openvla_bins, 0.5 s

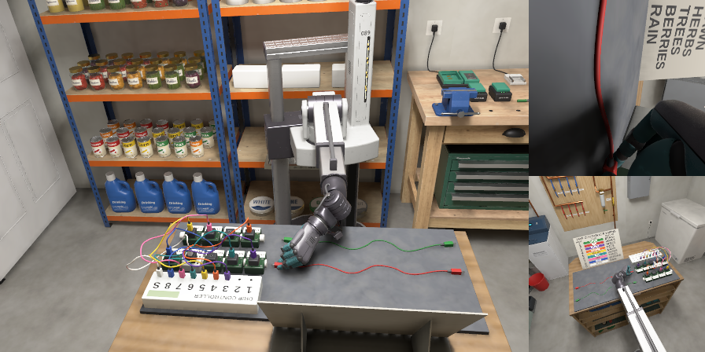R 50 251 1274, -77 47 42, -13 54 -83, 0, tips 16 42 121, 16 63 122, 6 35 83, -8 29 70, -16 30 61. Base. Camera 925, -7 -84 -54

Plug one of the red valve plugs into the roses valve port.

125 98 109 118 148 117 0 128 128 128 128 128 128 129 128 127 128 127 125 127 128 127 128 128 128
